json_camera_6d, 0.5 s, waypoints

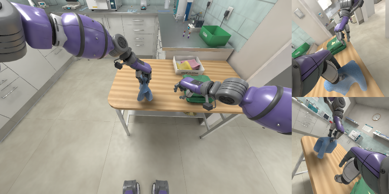R 172 -18 512, -18 39 90, -56 -80 23, 16, tips 15 25 124, 15 68 126, 6 44 74, -10 40 66. L -10 -81 540, 0 62 78, -99 10 -7, 0, tips 15 -37 123, 16 -60 125, 7 -45 63, -10 -43 56. Base. Head 0 52. Camera 1311, 0 -62 -78
{"right": {"position": [0.172, -0.018, 0.512], "rotation": [-0.811, 0.460, -0.361, -0.556, -0.797, 0.234], "gripper": 0.016, "thumb": [0.015, 0.025, 0.124], "index": [0.015, 0.068, 0.126], "middle": [0.006, 0.044, 0.074], "ring": [-0.010, 0.040, 0.066]}, "left": {"position": [-0.010, -0.081, 0.540], "rotation": [0.121, 0.778, -0.616, -0.993, 0.098, -0.071], "gripper": 0.000, "thumb": [0.015, -0.037, 0.123], "index": [0.016, -0.060, 0.125], "middle": [0.007, -0.045, 0.063], "ring": [-0.010, -0.043, 0.056]}, "base": [0.000, 0.000, 0.000], "head": [-0.002, 0.902]}

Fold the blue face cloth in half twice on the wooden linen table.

{"right": {"position": [0.172, -0.018, 0.512], "rotation": [-0.811, 0.460, -0.360, -0.556, -0.797, 0.234], "gripper": 0.017, "thumb": [0.015, 0.025, 0.124], "index": [0.015, 0.068, 0.126], "middle": [0.006, 0.044, 0.074], "ring": [-0.010, 0.041, 0.066]}, "left": {"position": [-0.010, -0.082, 0.539], "rotation": [0.129, 0.777, -0.616, -0.992, 0.105, -0.076], "gripper": 0.000, "thumb": [0.016, -0.049, 0.119], "index": [0.018, -0.048, 0.121], "middle": [0.007, -0.044, 0.063], "ring": [-0.010, -0.042, 0.056]}, "base": [0.000, 0.000, 0.000], "head": [-0.001, 0.902]}
